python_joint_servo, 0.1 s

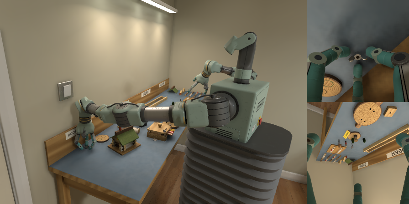R joints 106 82 -89 129 102 -114 63, 447 -469 250, 52 -33 -79, 83 38 40, 140, tips 0 -78 147, 67 39 147, -68 39 147. L joints 76 24 -68 28 101 -102 -65, 665 359 15, 3 1 -100, 14 99 1, 33, tips 0 25 147, 21 -12 146, -21 -12 146. Torso joints 390. Base. Camera -182 876 597, 58 -75 -31, -78 -62 5
right.servo_j([1.842, 1.432, -1.548, 2.255, 1.786, -1.989, 1.100])
right.gripper.move(0.140)
right.move_thumb(0.000, -0.078, 0.147)
right.move_index(0.067, 0.039, 0.147)
right.move_middle(-0.068, 0.039, 0.147)
left.servo_j([1.328, 0.424, -1.187, 0.491, 1.766, -1.777, -1.128])
left.gripper.move(0.033)
left.move_thumb(0.000, 0.025, 0.147)
left.move_index(0.021, -0.012, 0.146)
left.move_middle(-0.021, -0.012, 0.146)
torso.move(0.390)
base.move(0.000, 0.000, 0.000)

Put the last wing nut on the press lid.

right.servo_j([1.842, 1.431, -1.548, 2.254, 1.785, -1.988, 1.100])
right.gripper.move(0.141)
right.move_middle(-0.068, 0.038, 0.147)
left.servo_j([1.326, 0.423, -1.188, 0.491, 1.763, -1.772, -1.129])
left.move_thumb(0.000, 0.022, 0.147)
left.move_index(0.020, -0.012, 0.146)
left.move_middle(-0.020, -0.011, 0.146)
